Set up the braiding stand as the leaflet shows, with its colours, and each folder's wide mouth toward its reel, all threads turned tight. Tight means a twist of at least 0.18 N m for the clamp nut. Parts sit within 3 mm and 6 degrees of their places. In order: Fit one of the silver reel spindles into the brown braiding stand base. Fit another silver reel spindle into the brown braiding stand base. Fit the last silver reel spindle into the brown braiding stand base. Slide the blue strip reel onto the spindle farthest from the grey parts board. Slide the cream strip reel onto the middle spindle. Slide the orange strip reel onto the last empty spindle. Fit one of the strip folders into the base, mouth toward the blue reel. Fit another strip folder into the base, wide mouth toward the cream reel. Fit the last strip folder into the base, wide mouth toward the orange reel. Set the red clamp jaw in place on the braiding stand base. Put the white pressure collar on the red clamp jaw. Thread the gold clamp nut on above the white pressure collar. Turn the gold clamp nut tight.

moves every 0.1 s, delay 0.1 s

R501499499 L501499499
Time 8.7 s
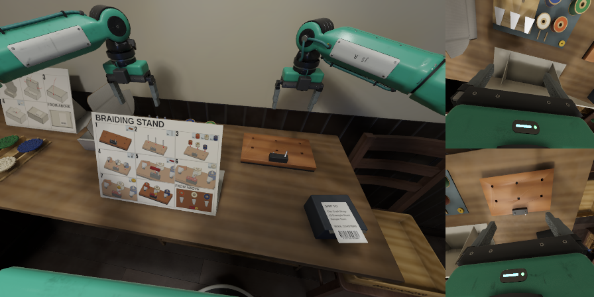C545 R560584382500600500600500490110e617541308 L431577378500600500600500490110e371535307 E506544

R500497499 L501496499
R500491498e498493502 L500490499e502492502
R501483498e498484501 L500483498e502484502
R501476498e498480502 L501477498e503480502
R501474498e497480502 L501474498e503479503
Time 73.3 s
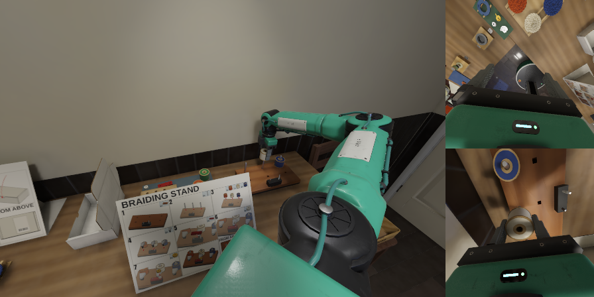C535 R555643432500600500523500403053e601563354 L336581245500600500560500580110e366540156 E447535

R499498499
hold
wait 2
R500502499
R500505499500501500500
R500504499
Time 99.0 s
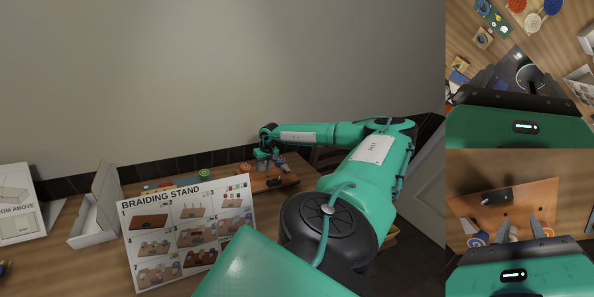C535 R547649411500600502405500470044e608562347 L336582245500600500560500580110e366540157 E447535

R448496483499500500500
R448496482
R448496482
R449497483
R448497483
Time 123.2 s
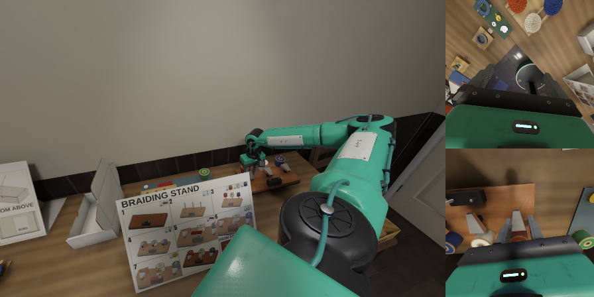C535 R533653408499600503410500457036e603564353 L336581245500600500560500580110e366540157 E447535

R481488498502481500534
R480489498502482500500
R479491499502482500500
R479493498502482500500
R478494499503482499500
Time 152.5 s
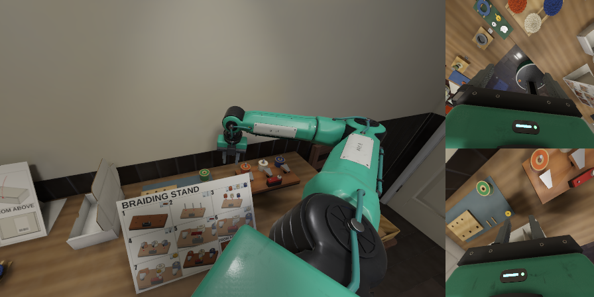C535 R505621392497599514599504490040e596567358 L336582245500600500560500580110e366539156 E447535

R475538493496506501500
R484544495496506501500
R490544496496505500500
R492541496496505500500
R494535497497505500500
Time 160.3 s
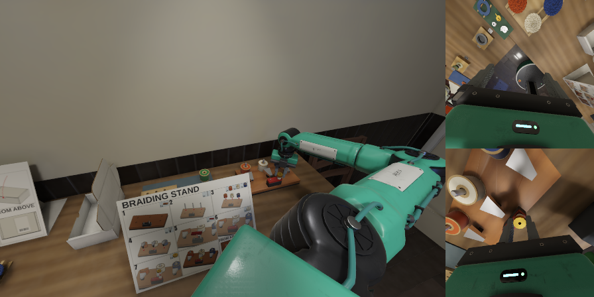C535 R570652406500600500588500453026e620578329 L336582245500600500560500580110e366539157 E447535

R501501499500553500500e499505500
R501501498500553500500
R501501498500553500500e499506500
R501501498500553500500
R501501498500553501500e499508499
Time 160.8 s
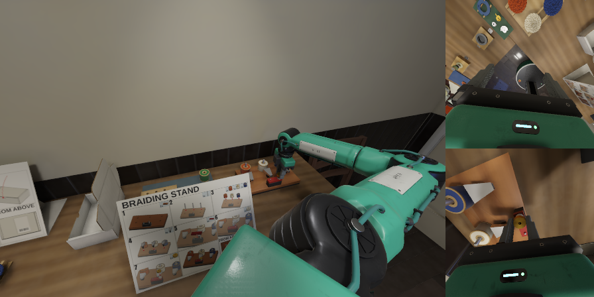C535 R570652405501600500507500400026e620580329 L336582245500600500560500580110e366539157 E447535

R501501498500552500500
R501501498500553500500e499507499
R501501498500553500500e498509500
R500501498500553500500
R500501498500553500500e499507499
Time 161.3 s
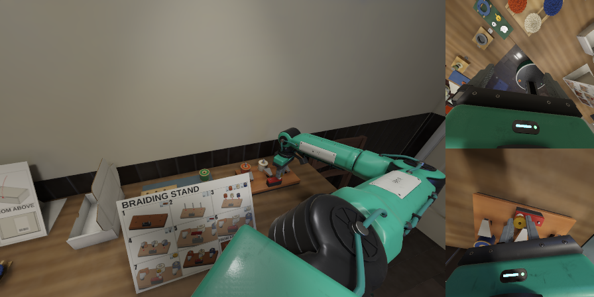C535 R570652405500600500420500440026e620584328 L336582245500600500560500580110e366539157 E447535

R500501498500553500500e498510499
R500501498500552500500e499508498
R500501498500553500500e498509499
R500501498500553500500
R500501498500553501500e498509499
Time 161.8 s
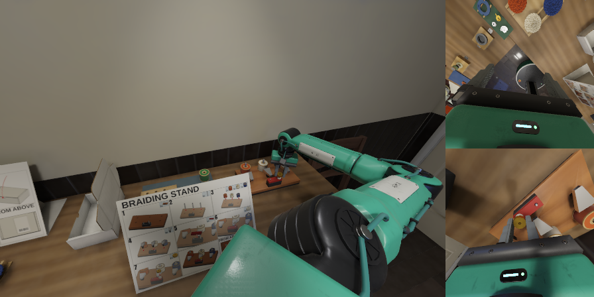C535 R570652405500600500406500535026e619588327 L336582245500600500560500580110e366539157 E447535

R500501498500553501500e497511499
R500501498500552500500e497511499
R500501499500552500500e497511499
R500501499500553501500
R500501499500553501500e497511498
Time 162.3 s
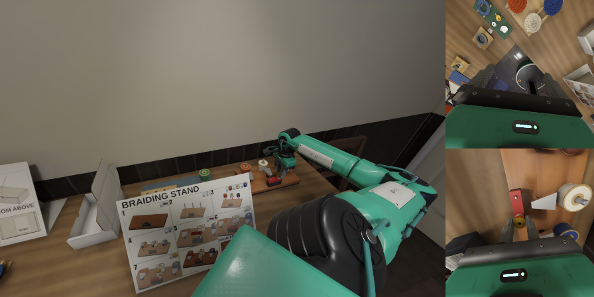C535 R570652405500600500479500598026e618593326 L336582245500600500560500580110e365539157 E447535

R500501499500553500500e495514499
R500501499500549500500
R500501499500531501500e497508499
R500500499500511501500
hold
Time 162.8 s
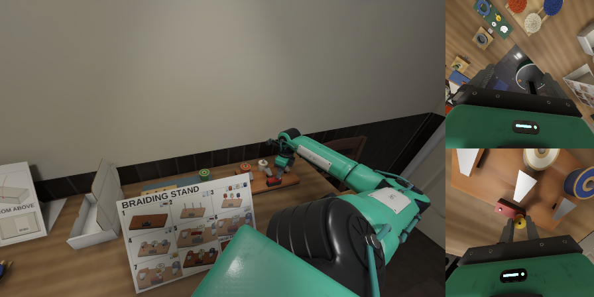C535 R570652406500600500560500580026e617599325 L336582245500600500560500580110e366539157 E447535

hold
R500500499500500500510
hold
hold
hold
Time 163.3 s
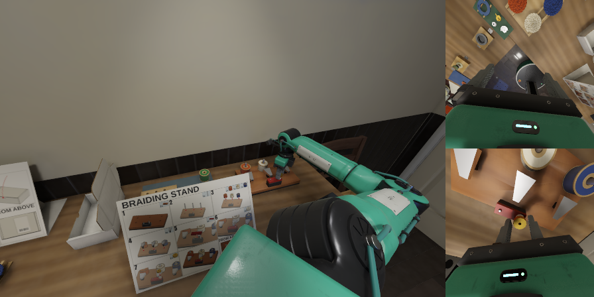C535 R570652405500600500561500579036e617599324 L336582245500600500560500580110e366539157 E447535

R500498498500488500500
R500498498500467500500e502492503
R500499498500453500500e503491502
R501499499500448500500
R501498499500447500500e502488504
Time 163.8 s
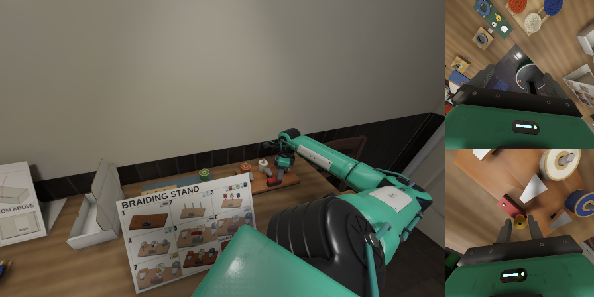C535 R570652405500600500523500597036e618596325 L336581245500600500560500580110e366539157 E447535

R500498499500448501500
R500499498501448501500e502491502
R501499498501447500500e501493502
R501499499500448500500
R500499499500448500500e501489504
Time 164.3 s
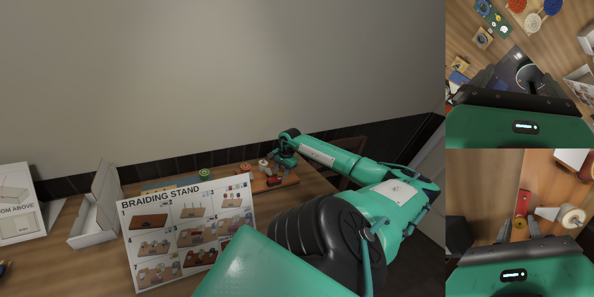C535 R570652405500600500430500571036e619590326 L336581245500600500560500580110e366539157 E447535

R500499499501448500500e501493502
R500498499501448500500e501494501
R500498498500448500500e500493503
R501499498500448500500e500493503
R501499499500447500500
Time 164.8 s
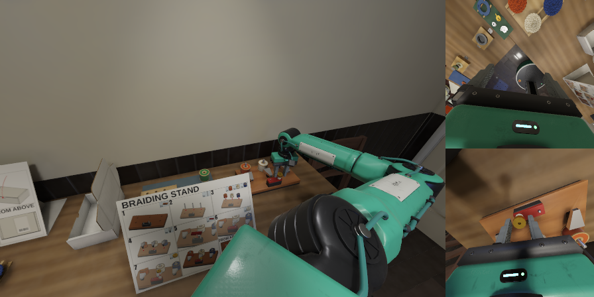C535 R570652405500600500402500479036e620586327 L336582245500600500560500580110e366539157 E447535

R500499499500447500500e500493503
R500499499500448500500
R500499499500448500500e500495502
R500498499500447500500
R501499498500447500500e500494502
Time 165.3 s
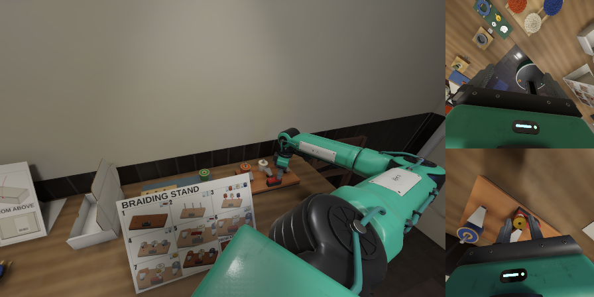C535 R570652405501600500466500406036e620582328 L336582245500600500560500580110e366539157 E447535

R501499498500448500500e500497501
R500499499500449501500
R500498499500448501500e500494502
R501498499501447500500e500497501
R500499498501448500500e500496501
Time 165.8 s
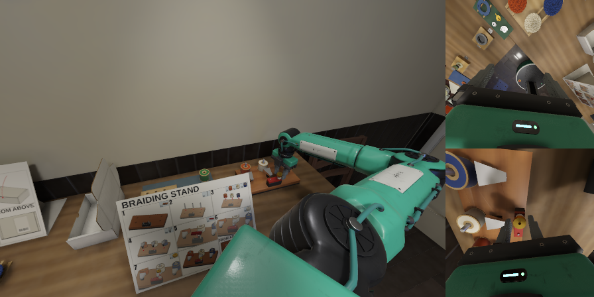C535 R570652405500600500561500421036e620578329 L336581245500600500560500580110e366539157 E447535

R500499498500448500500e499495503
R500499499500460499464
R500499499500481499500
R501499499500508500500e499503501
R501499499500534500500
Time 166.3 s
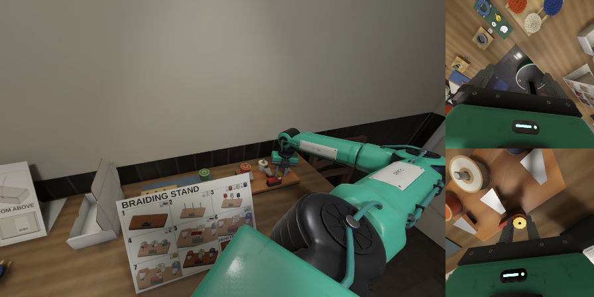C535 R570652405500600501599500486027e620576329 L336581245500600500560500580110e366539157 E447535

R501499499500549500500e499506500
R501499499500553500500
R501499499500553500500e499505500
R501499499500553500500
R501499499500553500500e499506500
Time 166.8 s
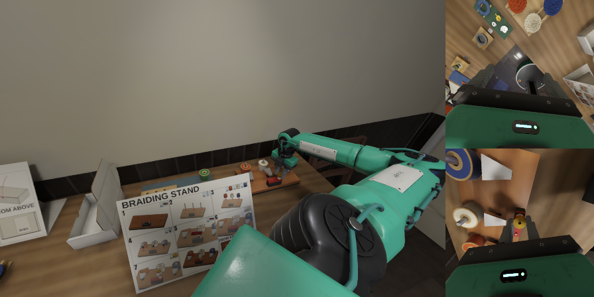C535 R570652405500600500555500416027e620579329 L336582245500600500560500580110e366539157 E447535

R501499499500553500500
R501499499500553500500e499506500
R501499498500553500500
R501499498500553500500e499507499
R501499498500553500500
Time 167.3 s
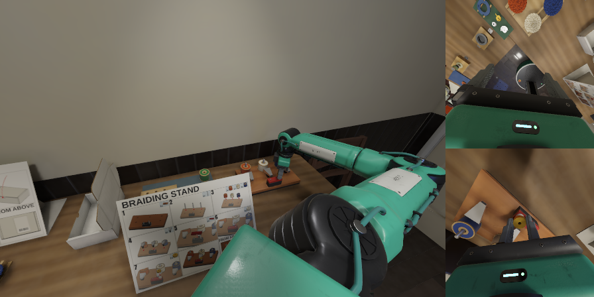C535 R570652405500600500458500409027e620581328 L336581245500600500560500580110e366539157 E447535

R501499498500553500500e499507499
R501499498500553500500e499507499
R500499498500553500500e498508500
R500499498500553500500
R500499498500553500500e499508498
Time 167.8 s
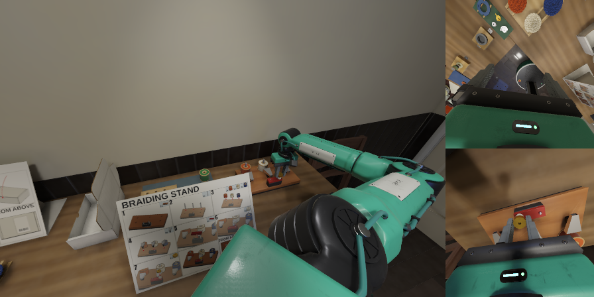C535 R570652405500600500401500489027e620586327 L336581245500600500560500580110e366539156 E447535

R500499498500553500500
R500499498500553500500e498509499
R500499498500553500500e497511499
R500499498500553500500e497511499
R500499498500553500500
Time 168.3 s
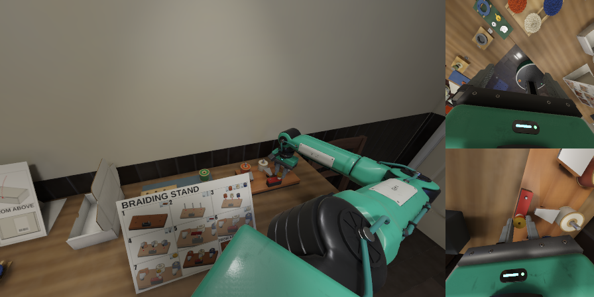C535 R570652405500600500439500579027e619591326 L336582245500600500560500580110e366539157 E447535

R500499498500553500500e497511499
R500499498500553500500
R500499499500553500500e496512499
R499499499500553501500
R499499499500541501500e496510500
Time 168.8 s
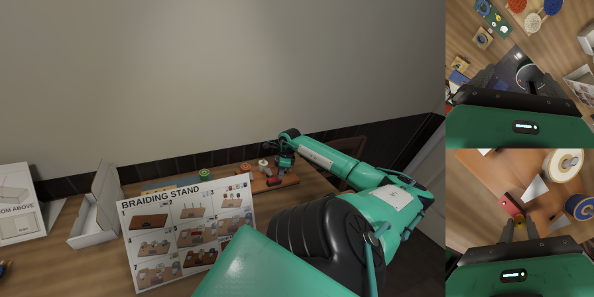C535 R570652405500600500535500594027e618596325 L336582245500600500560500580110e366539157 E447535

R500499499500520500500
hold
hold
R500499499500500500510
hold
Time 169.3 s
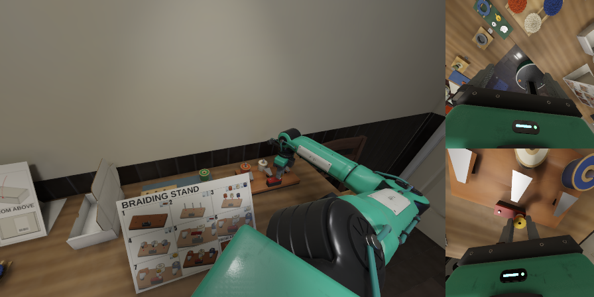C535 R570652405500600500567500574027e617599324 L336582245500600500560500580110e366539157 E447535

hold
hold
R500498499500496500500
R500498499500477500500e501495502
R500499498500458500500
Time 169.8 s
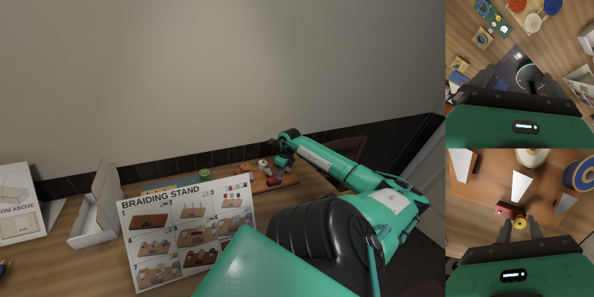C535 R570652405500600500566500575037e617599325 L336582245500600500560500580110e366539157 E447535

R501499498500449500500e503488503
R501498499501448501500
R500498499500448501500e502490503
R500499499500448500500e501491504
R500499499501447500500e501491503
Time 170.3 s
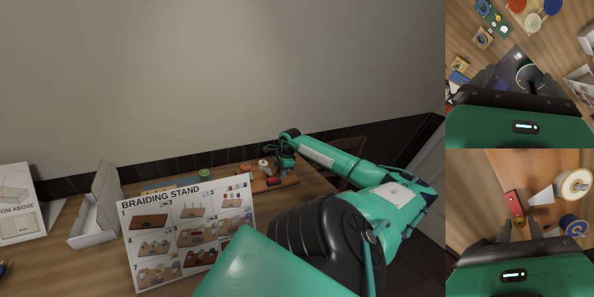C535 R570652405499600500480500598037e619593326 L336582245500600500560500580110e366539157 E447535

R500499498501447500500e502490502
R501499498500448500500e501490504
R501499499500448500500e501492503
R500498499501448500500
R500499499501448500500e500493503
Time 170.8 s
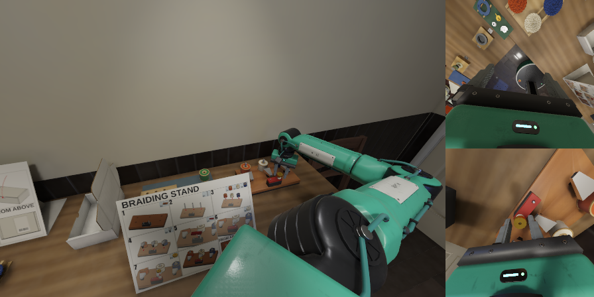C535 R570652405500600500406500535037e619588327 L336581245500600500560500580110e366539157 E447535

R500499499500448500500
R501499499500448500500e500493503
R501498498500447500500e500495502
R500498498500447500500
R500499499500448500500e500493503
